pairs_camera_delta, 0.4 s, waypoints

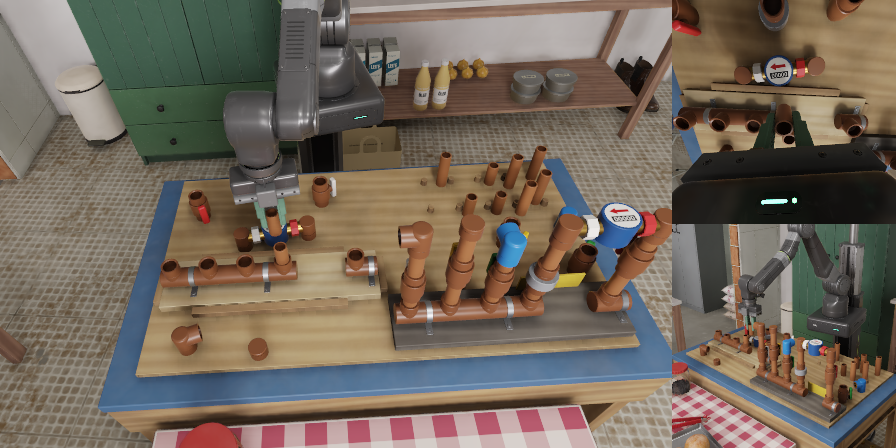R -117 -10 836, 4 66 75, 98 -17 10, 23. Base. Camera 763, -3 -66 -75

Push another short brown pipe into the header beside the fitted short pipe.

position x=-54 y=+39 z=-29 rotation rx=-0.4 ry=+4.9 rz=+5.5 grip=-23 | base forward=+0 left=+0 turn_left=+0.0
